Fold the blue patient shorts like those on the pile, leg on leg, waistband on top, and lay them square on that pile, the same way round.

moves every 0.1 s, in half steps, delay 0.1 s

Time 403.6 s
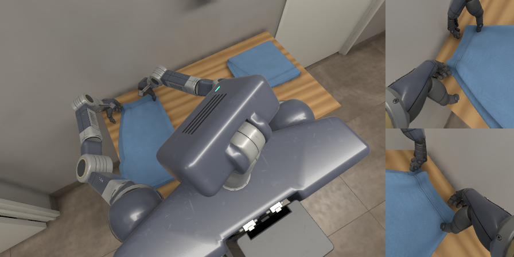C563 R427746420499600494422503562059t515510625i521583626m504584625r487584621l473586609e518680373 L389743390506598482486483402058t515490624i521416625m504417626r487416622l472414609e407681302

L495498493
L497498496
hold
L503498499
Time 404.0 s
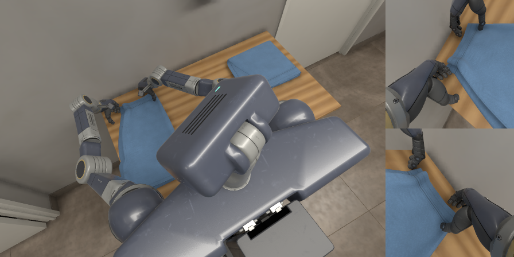C563 R427746420499600494422503562059t515510625i521583626m504584625r487584621l473586609e518680373 L388743389507598482488482402058t515490624i521416625m504417626r487416622l472414609e407681302

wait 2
L503492499502500501500
L503486499503500499500
L504484502503498499500
L505480503504498500500
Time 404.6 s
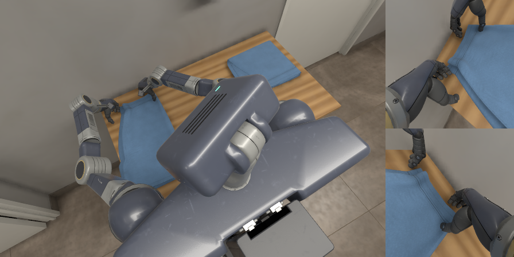C563 R427746420499600494422503562059t515510625i521583626m504584625r487584621l473586609e518680373 L388741389507598483488484402058t515490624i521416625m504417626r487416622l472414609e406681301

R504504497500500500500 L507480504
L508482506503498499500
L511486510504498500500
Rt501502499 L511490510504498500500
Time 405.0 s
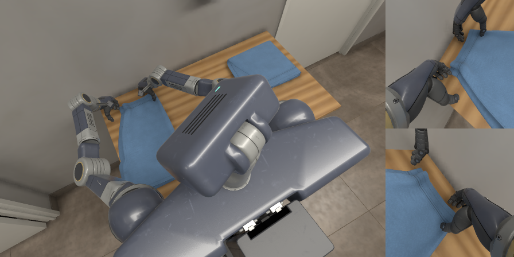C563 R427746420499600494421503562059t515510625i521583626m504584625r487584621l473586609e518680373 L389737391507599486489486402058t515490624i521416625m504417626r487416622l472414609e405681300

L516496513504498500500
L521498520504498500500
Rt501502500 L528500524504498500500
L531498527506496501500
